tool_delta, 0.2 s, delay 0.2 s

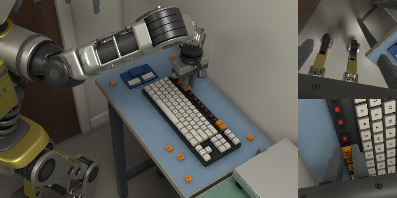R 134 975 929, 0 100 0, -85 0 -53, 16. L -228 819 1164, 0 100 0, 87 0 -50, 110. Base. Camera 1025, 0 75 66, 100 0 0

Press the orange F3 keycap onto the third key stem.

R499500520500499499490 L500500500
